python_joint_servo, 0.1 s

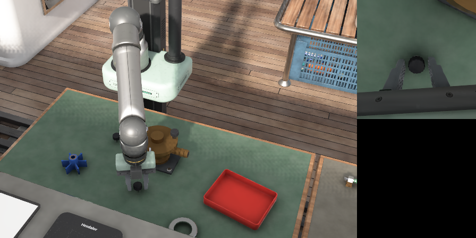R joints -26 52 2 67 -2 61 1, 620 306 26, 0 0 -100, -47 88 0, 38. Torso joints 342. Camera 1408 740 1081, -70 -27 -66, -37 93 1
arm.servo_j([-0.462, 0.903, 0.042, 1.167, -0.034, 1.072, 0.016])
arm.gripper.move(0.038)
torso.move(0.342)

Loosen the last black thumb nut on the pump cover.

arm.servo_j([-0.509, 0.872, -0.043, 1.153, 0.040, 1.116, 0.360])
